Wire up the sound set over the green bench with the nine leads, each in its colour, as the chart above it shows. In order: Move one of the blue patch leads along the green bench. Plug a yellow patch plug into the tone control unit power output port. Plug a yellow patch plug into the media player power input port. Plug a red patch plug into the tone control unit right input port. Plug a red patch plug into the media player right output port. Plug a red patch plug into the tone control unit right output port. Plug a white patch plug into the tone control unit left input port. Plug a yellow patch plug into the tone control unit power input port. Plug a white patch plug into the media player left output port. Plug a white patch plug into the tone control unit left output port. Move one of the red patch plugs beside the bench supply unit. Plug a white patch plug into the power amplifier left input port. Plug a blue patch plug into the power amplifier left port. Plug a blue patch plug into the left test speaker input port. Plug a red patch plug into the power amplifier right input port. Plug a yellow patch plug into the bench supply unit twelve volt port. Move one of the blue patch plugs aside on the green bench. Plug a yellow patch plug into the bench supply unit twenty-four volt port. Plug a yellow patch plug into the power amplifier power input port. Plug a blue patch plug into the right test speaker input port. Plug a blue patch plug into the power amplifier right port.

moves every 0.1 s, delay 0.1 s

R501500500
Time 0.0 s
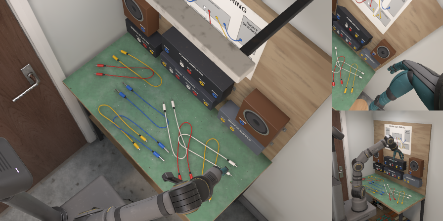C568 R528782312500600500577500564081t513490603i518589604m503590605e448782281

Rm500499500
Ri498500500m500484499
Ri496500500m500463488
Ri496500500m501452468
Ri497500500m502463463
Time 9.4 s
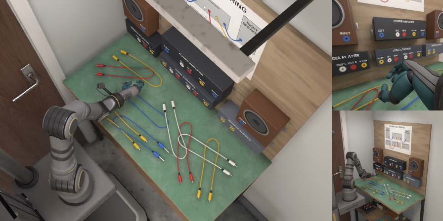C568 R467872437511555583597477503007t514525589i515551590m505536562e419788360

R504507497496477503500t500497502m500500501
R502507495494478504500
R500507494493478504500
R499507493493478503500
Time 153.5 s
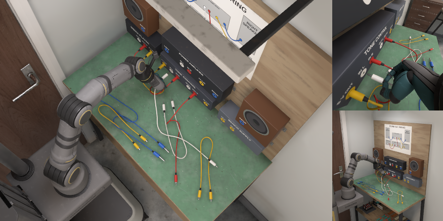C568 R494872438514581557555541427000t514529591i516542592m505539552e427793372

hold
R503500502499500501500e506502501
R505500504e509504502
R506500504499500502500e510505502
R505499504e508504501
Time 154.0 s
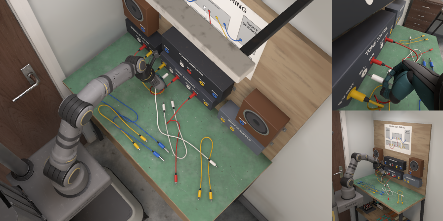C568 R494872438514582556555541427000t514529591i516542592m505539552e428794372

R504498503498500502500t502511494i503489492m500499501e508504501
R503498502497500503500t502513493i503488491e509505501
R503497501497500504500t502510495i502490493
R503498501497500503500t502512494i503488492
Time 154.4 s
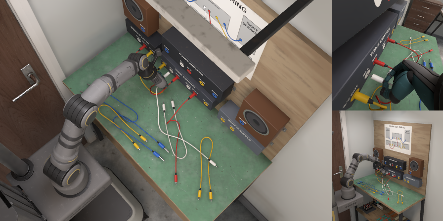C568 R495871439512583554554541426000t514529591i516542592m505538552e431795372

R504498502499500501500t502511494i503489492e506503500
R505499504502500498500t502513493i503488491e505501498
R506500505504500495500t502515492i503486489e503499497
R505500507505500494500t503516491i504485488e500499498
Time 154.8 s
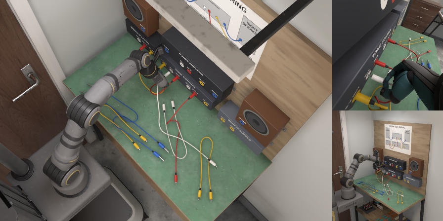C568 R496871440510584553553540425000t513529591i516542592m505538553e434797372

R505501507505500494500t504518489i504483486e499499499
R506500507505500495500t504519488i504482485
R507500508503500496500
R508500509
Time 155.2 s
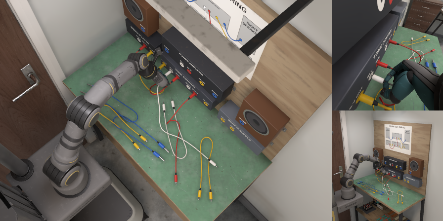C568 R497871441516581557555541427000t513529591i516542592m505538553e433796372

R507499509
hold
R503499503
R502499500
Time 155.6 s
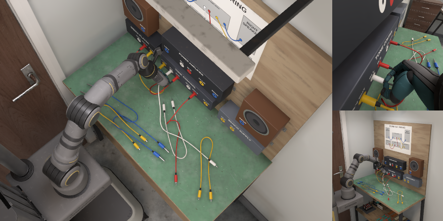C568 R498871442518580557555540427000t513530591i516542592m505538553e433797372

R501499499500499502500
R500499498498499503500
R499499498498499503500
R499500499
